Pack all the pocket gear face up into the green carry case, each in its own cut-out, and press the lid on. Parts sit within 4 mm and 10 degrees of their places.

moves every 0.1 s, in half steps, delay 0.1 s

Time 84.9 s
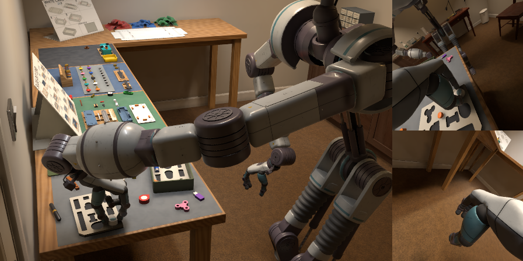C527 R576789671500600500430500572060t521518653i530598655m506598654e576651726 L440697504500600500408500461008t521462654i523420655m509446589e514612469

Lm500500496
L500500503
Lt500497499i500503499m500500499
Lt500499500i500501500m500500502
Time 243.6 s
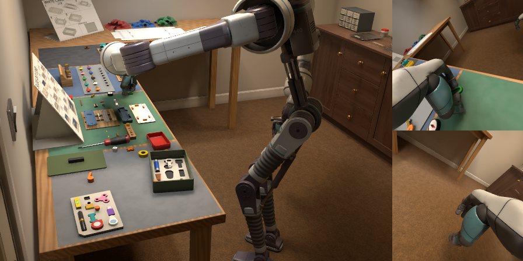C527 R626789801500600500494500600060t521518653i530598655m506598654e662651842 L420704760500600500467500406007t524463632i527424635m509447589e447618637

Li500504499m500500496
Lm500500496
Lm500500496
Lt500496499m500500496
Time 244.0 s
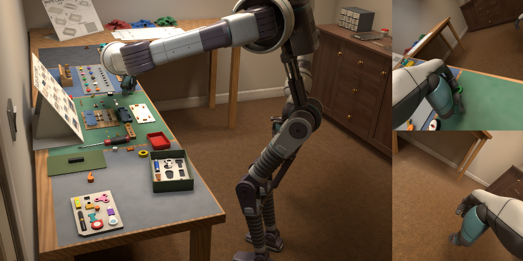C527 R626789801500600500494500600060t521518653i530598655m506598654e662651842 L420704760500600500467500406007t524463633i527424635m509446584e447618637

L499498498
L500480500m500499497
L499458498t500497499i500503499
L503430490500502500500t500498499i500502499m500499499
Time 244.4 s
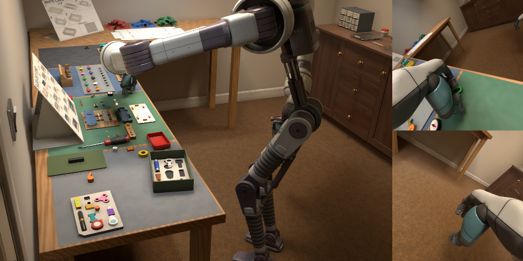C527 R625789801500600500494500600060t521518653i530598655m506598654e662651842 L420700760500600500467500406007t524462633i526424635m509445580e447617636

L512420472500506500500m500500502e498460464
L524436438500516500500m500500504e508464440
L535464405499524498500e518478420
L540480389499526498500e527486411
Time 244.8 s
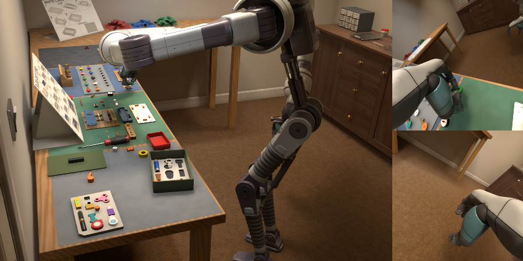C527 R626789801500600500494500600060t521518653i530598655m506598654e662651842 L424688751499600500460500408008t524463633i526424635m509445583e447611629

L541484386499528498500i500503499e529488412
L541482386499528498500t501497499m500500499e533486414
L543486387496528498500i501504499m500500497e536486417
L542482388496528498500t501496499e540484419
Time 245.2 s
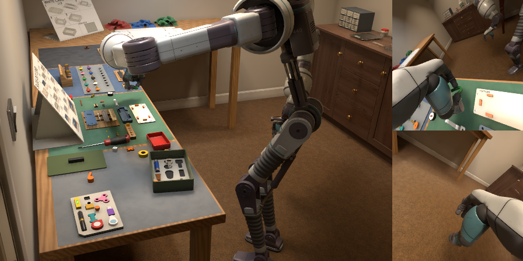C527 R626789801500600500494500600060t521518653i530598655m506598654e662652842 L432684728499600500443499418008t524463633i526424635m509445583e453608610

L541484386498528497500m500499497e542482422
L541484386498528497500t500495499i500504498m500499498
L542484385497528500500
L542484385497528500500
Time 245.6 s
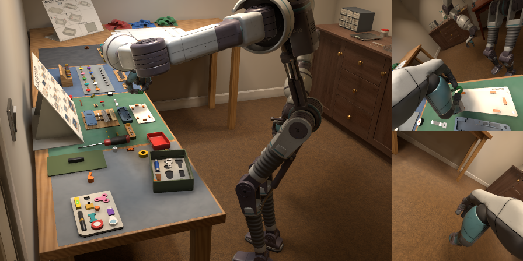C527 R626789801500600500494500600060t521518653i530598655m506598654e662651842 L441680702498600500427498432008t524462633i526424635m509444579e465603589

L542484385498528497500
L542484388498528497500
L542484388497528500500
L541484386497528500500
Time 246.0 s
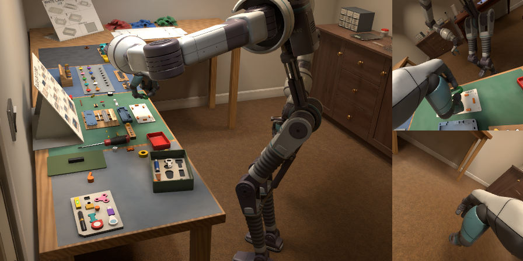C527 R626789801500600500494500600060t521518653i530598655m506598654e662651842 L450676678497600500415497448008t524462633i526424635m509444579e478600574

L542484385497528500500
L542486385498528497500
L542488385498526497500
L539492384497524500500
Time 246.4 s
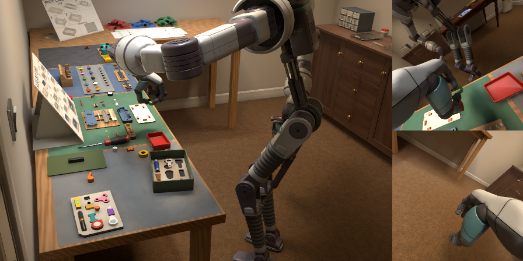C527 R626789801500600500494500600060t521518653i530598655m506598654e662651842 L459673655497600500406497465008t524462633i526424635m509444579e493595561

L538494383497522500500
L538500383497520500500
L535506382497516500500e584478456
L533512382497514500500e588480458
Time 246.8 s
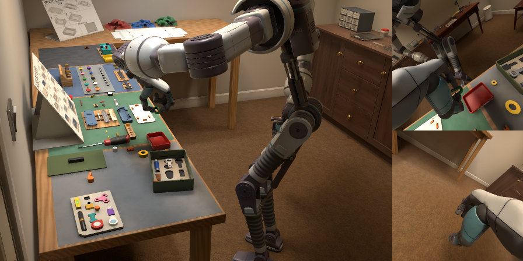C527 R626789801500600500494500600060t521518653i530598655m506598654e662651842 L465673634495600500403496478008t524462633i526424635m509444579e506590553

L533518382497512500500
L531522383
L530530382499504498500
L525532382498504501500
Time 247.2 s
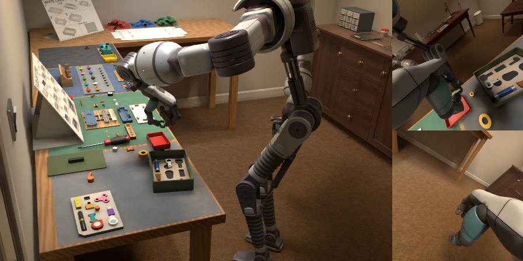C527 R626789801500600500494500600060t521518653i530598655m506598654e662651842 L472677607495600500401495484008t524462633i526424635m509444579e528584545

L527536384498502501500
L525538385e561484488
L525536388498498501500e556488491
L522534397e541488495
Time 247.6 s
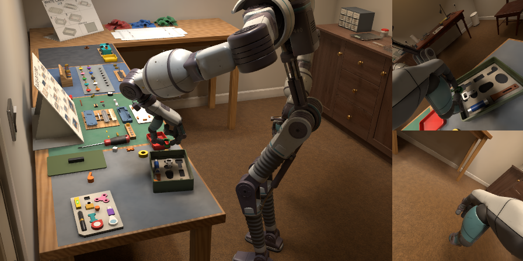C527 R626789801500600500494500600060t521518653i530598655m506598654e662652842 L477685584495600500401495485008t524462633i526424635m509444579e541580542

L519528411e532486496
L514522435e520492497
L509514459
L503506480
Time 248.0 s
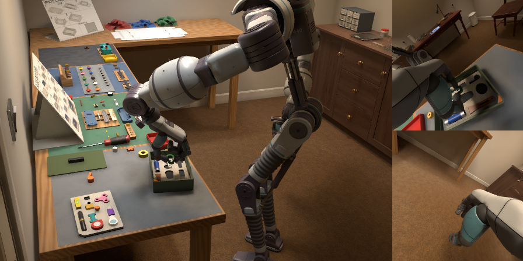C527 R625789801500600500494500600060t521518653i530598655m506598654e662651842 L480689569494600500401494484008t524462633i526424635m509444579e546578541

L501504492t500497499
Lt500498499i500503499m500501502
Lm500501504
Lm500501504
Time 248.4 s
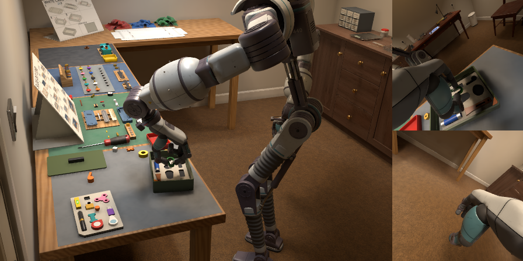C527 R626789801500600500494500600060t521518653i530598655m506598654e662651842 L480690568494600499401494484008t524463633i526424636m509445581e546578541

Lm500500503
L500502500
L497520500498498501500
L494538499
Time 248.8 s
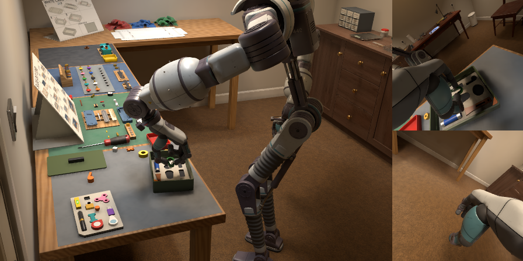C527 R626789801500600500494500600060t521518653i530598655m506598654e662651842 L480691568494600499401494484008t524463633i526424636m509445584e545578541

L494546499500498500500
L499544498
L500534500t501497499
L502520499m500500499
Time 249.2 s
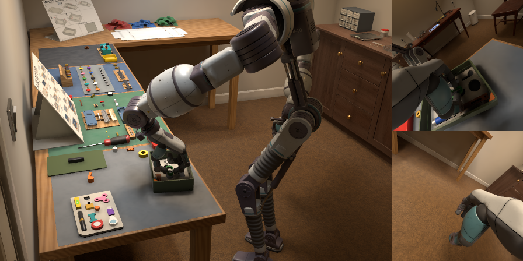C527 R625789801500600500494500600060t521518653i530598655m506598654e662651842 L480700568494600499402494483008t524463633i526424636m509445584e540580542

L500510500
Lt500496499
L501504502i501504498m500500498
Lt500495498
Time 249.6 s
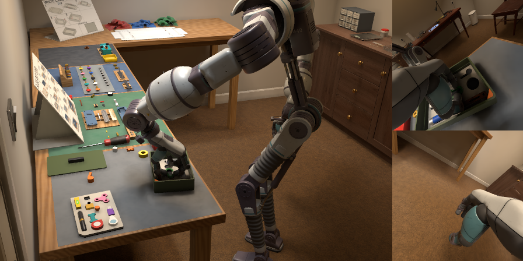C527 R626789801500600500494500600060t521518653i530598655m506598654e662651842 L480701568494600499402494483008t524463634i526424635m509445583e539580542

Lm500499497
Lm500499497
hold
hold
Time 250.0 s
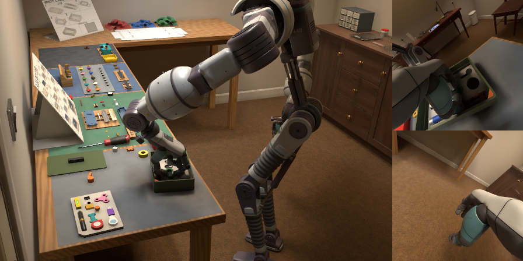C527 R626789801500600500494500600060t521518653i530598655m506598654e662651842 L480701568495600499402495483008t524463633i527424635m509444579e539580542

L500500500
L502498499
L503496500
L506498501500502500500t500497499i500503499e510504497
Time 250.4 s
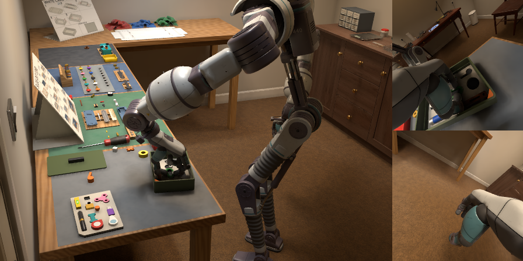C527 R626789801500600500494500600060t521518653i530598655m506598654e662651842 L480701568494600499402494483008t524463633i527424635m509444579e539580542

Li500502499m500501502
Lm500501504
L500502500m500501504
L500504500m500500503
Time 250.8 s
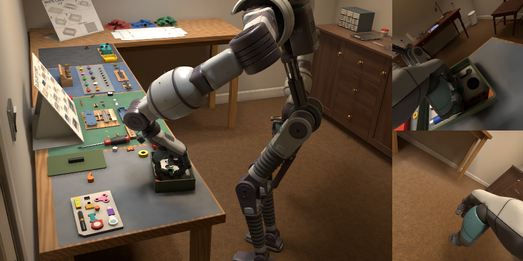C527 R626789801500600500494500600060t521518653i530598655m506598654e662651842 L480701568495600499401495484008t524463633i526424635m509445583e540581542

hold
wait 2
Lt500499500i500501500
Lt500501500i500501500
Li500499500
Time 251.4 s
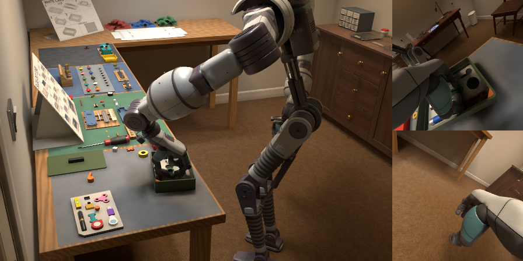C527 R626789801500600500494500600060t521518653i530598655m506598654e662651842 L480701568495600499401495484008t524463634i526424635m509445584e540581542

Lt500501500
Lt500501500i500498500
Lt500502500i500497500
Lt500504500i499496500
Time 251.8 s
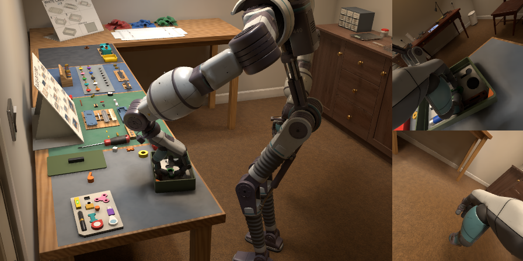C527 R626789801500600500494500600060t521518653i530598655m506598654e662651842 L480701568495600499401495484008t524463633i526424635m509445584e540581542

Lt500505500i499495500
Lt500506500
Li499494500
L500502500500500500500t500507502
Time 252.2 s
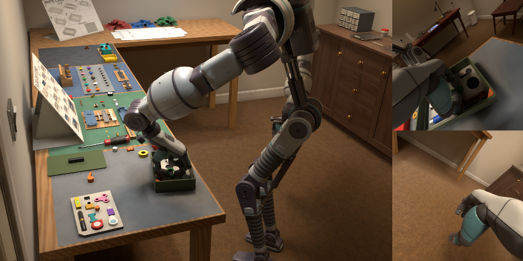C527 R626789801500600500494500600060t521518653i530598655m506598654e662651842 L480701568494600499401494484008t524463632i526423635m509445584e540581542

Lt499508501i499493501
Lt499509502i499493501
Lt499509501i499492501
hold
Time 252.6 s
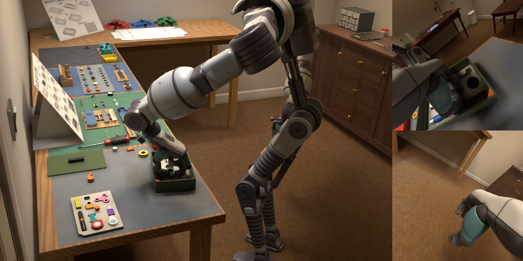C527 R626789801500600500494500600060t521518653i530598655m506598654e662651842 L480701568494600499402494484008t524463632i526423635m509445584e540581542

Lt500507501i500499500m500501508
Lt500504501i500502500m500501505
Lt500502501i500501500m500500501
Lt500499500i500499500m500499495
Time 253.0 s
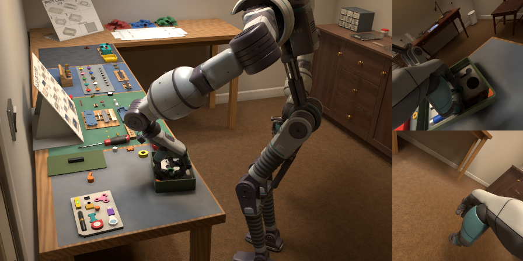C527 R626789801500600500494500600060t521518653i530598655m506598654e662651842 L480701568494600499401494484008t525464632i526424635m509446590e540581542

Lm500499495
Lt500500501
hold
hold
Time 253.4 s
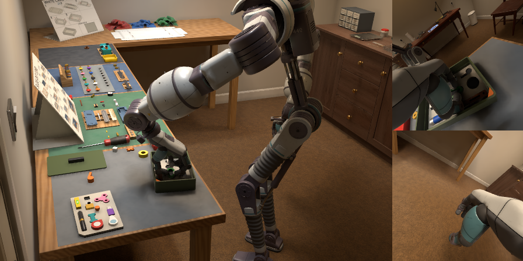C527 R626789801500600500494500600060t521518653i530598655m506598654e662651842 L480701568494600499401494484007t524462632i526423635m509445584e540581542

Lt500501500
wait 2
Li500500499
Lt500500499i500501499
Lt500503499i500499499
Lt500500498i500498499
Lt500502499
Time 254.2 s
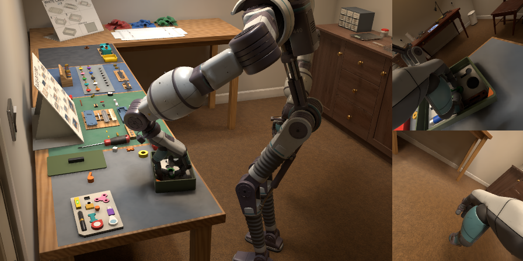C527 R626789801500600500494500600060t521518653i530598655m506598654e662651842 L480701568494600499401494484008t525462631i526423635m509445584e540581542

Lt501499499i500498499
Lt501498499i500498499
Lt501497499
Lt500499500
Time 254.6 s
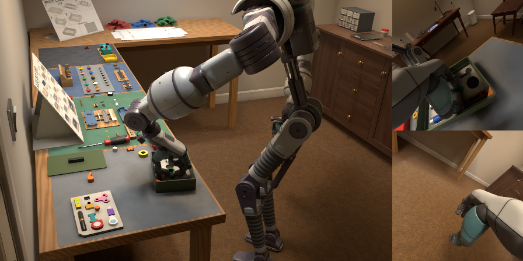C527 R626789801500600500494500600060t521518653i530598655m506598654e662651842 L480701568494600499401494484007t525460631i526421635m509445584e540581542

Lt500498500
Lt500498500
Lt501497499
Lt501496499
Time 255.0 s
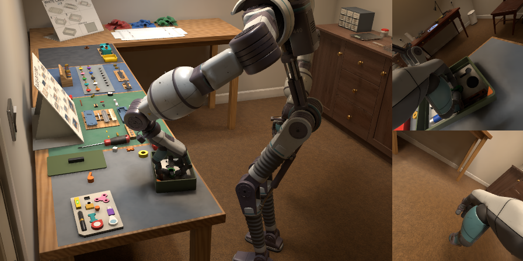C527 R626789801500600500494500600060t521518653i530598655m506598654e662651842 L480701568494600499402494484006t525459631i526420635m509445584e540581542

Lt501495499i500501499
Lt501493497i500502499
hold
Lt500496498i500503499
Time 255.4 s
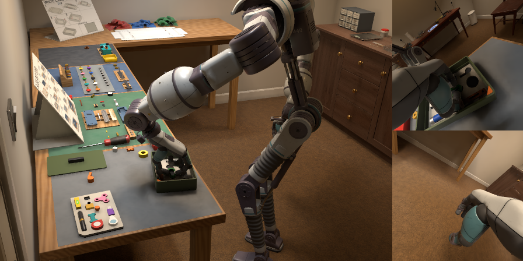C527 R626789801500600500494500600060t521518653i530598655m506598654e662651842 L480701568494600499401494484005t526458631i526419635m509445584e540581542

Lt500494497i500504499
Lt500497498i501505499
hold
Lt501494497i501506499
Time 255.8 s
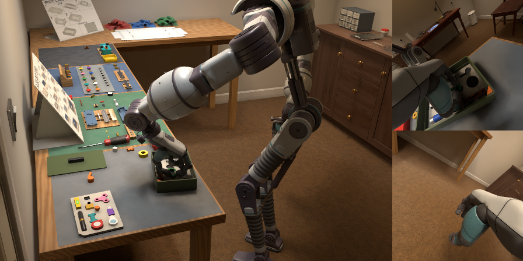C527 R626789801500600500494500600060t521518653i530598655m506598654e662651842 L480701568494600499401494484005t525458631i526419635m509445584e540581542

Lt500496499
Li500506499
Lt500494497
Lt500495498i501506499
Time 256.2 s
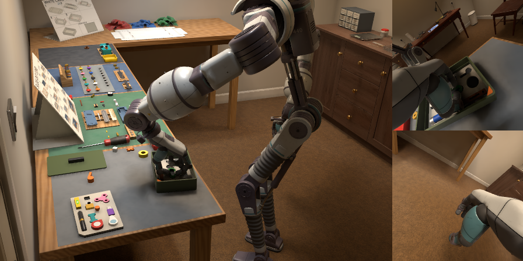C527 R626789801500600500494500600060t521518653i530598655m506598654e662651842 L480701568495600499401494484006t525459632i526420635m509445584e540581542

Lt501493496i501506498
Lt501495498
Lt501493497i501507498
Lt500495498
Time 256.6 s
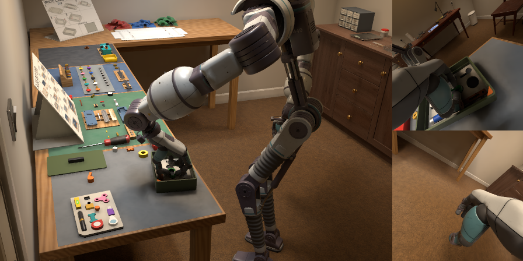C527 R626789801500600500494500600060t521518653i530598655m506598654e662651842 L480701568494600499401494484006t525459632i526420635m509445584e540581542

Lt501493496
Lt500495497i501507497
Lt501493496
Lt500495498
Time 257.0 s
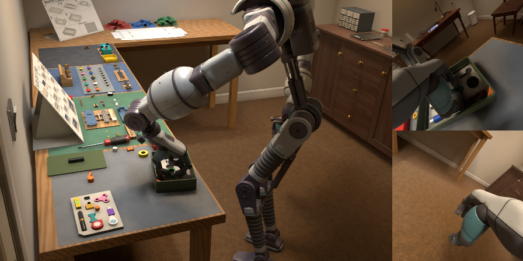C527 R626789801500600500494500600060t521518653i530598655m506598654e662651842 L480701568495600499401494484006t525459632i526421635m509445584e540581542

Lt501493496i501507497
Lt500494497
Lt500493496
Lt500494498
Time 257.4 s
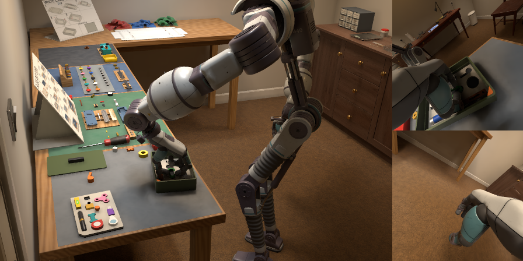C527 R626789801500600500494500600060t521518653i530598655m506598654e662651842 L480701568495600499401494484006t525460632i526421635m509445584e540581542

Lt501492496
Lt501494498
Lt501492496
Lt500494498
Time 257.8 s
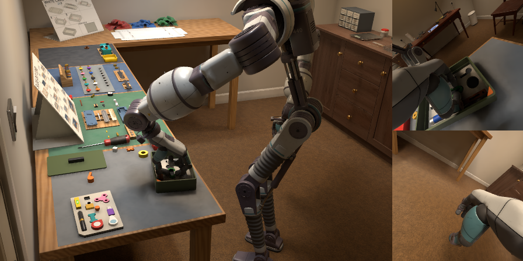C527 R626789801500600500494500600060t521518653i530598655m506598654e662651842 L480701568495600499401494484006t525460632i526421635m509445584e540581542

Lt501492496i501508497
Lt500494498
Lt501492496
Lt501494497
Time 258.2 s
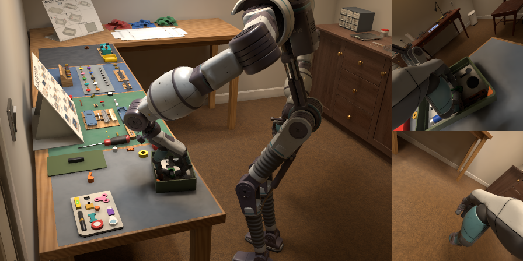C527 R626789801500600500494500600060t521518653i530598655m506598654e662651842 L480701568495600499401495484006t524460632i526421635m509445584e540581542

Lt501492496
Lt501494497i501508496
Lt501492496
Lt500494497
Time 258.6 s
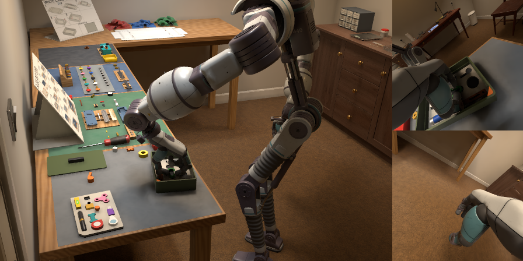C527 R626789801500600500494500600060t521518653i530598655m506598654e662651842 L480701568495600499401494484006t525460632i526421635m509445584e540581542

Lt501492496
Lt500494497
Lt501492496
Lt500494497
Lt501492496
Lt500494497
Lt501492496
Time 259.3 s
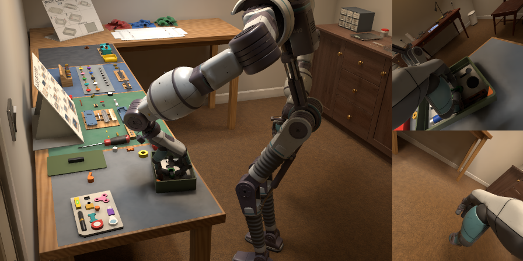C527 R626789801500600500494500600060t521518653i530598655m506598654e662651842 L480701568495600499401494484006t525460632i526421635m509445584e540581542

Lt500494497
Lt501492496
Lt500494497
Lt501492496
Lt500494497
Lt501492496
Lt500494497
Lt501492496
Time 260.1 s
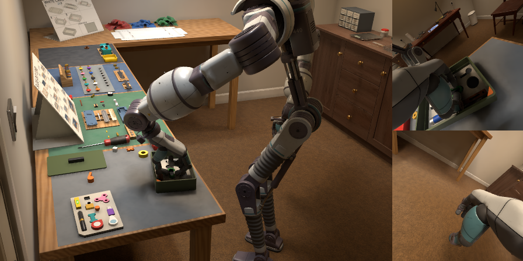C527 R626789801500600500494500600060t521518653i530598655m506598654e662651842 L480701568495600499401494484006t525460632i526421635m509445584e540581542

Lt500494497
Lt501492496
Lt500494497
Lt501492496
Lt501494497
Lt501492496
Lt500494497
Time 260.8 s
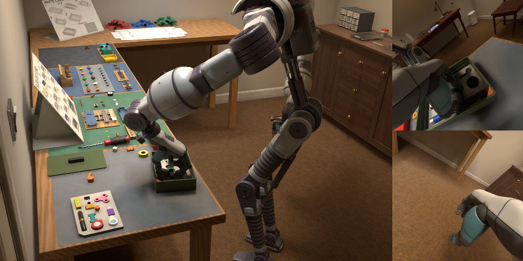C527 R626789801500600500494500600060t521518653i530598655m506598654e662651842 L480701568495600499401494484006t525460632i526421635m509445584e540581542

Lt501492496
Lt500494497
Lt501492496
Lt500494497
Lt501492496
Lt500494497
Lt501492496
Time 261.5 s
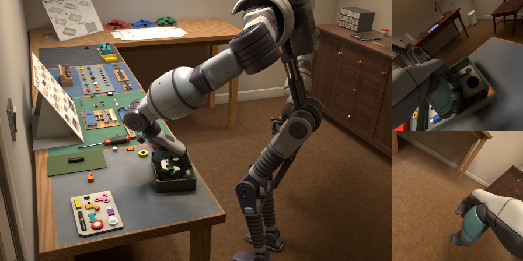C527 R626789801500600500494500600060t521518653i530598655m506598654e662651842 L480701568495600499401494484006t525460632i526421635m509445584e540581542

Lt500494497
Lt500492495
Lt500494497i501507496
Lt500492495
hold
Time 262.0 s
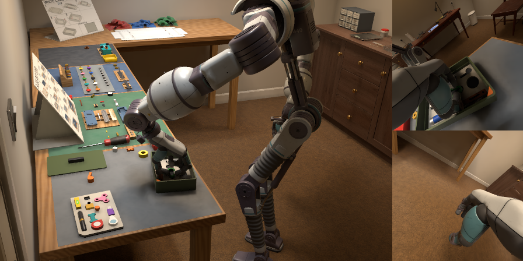C527 R626789801500600500494500600060t521518653i530598655m506598654e662651842 L480701568495600499401494484006t524460631i526421635m509445584e540581542

Lt500494497
hold
hold
hold
